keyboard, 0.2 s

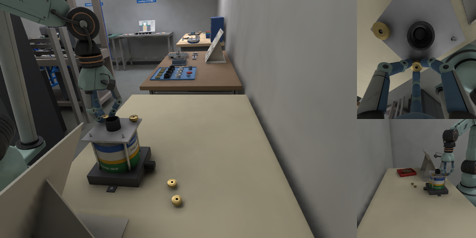R -237 265 540, -1 100 -1, -97 -1 -24, 20, tips 0 -18 146, 16 9 146, -16 9 146. Base. Camera 431, -2 47 88, 100 5 0

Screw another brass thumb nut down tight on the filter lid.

> x1 thumb 0 11 -9 index -12 -6 -14 middle 12 -6 -14
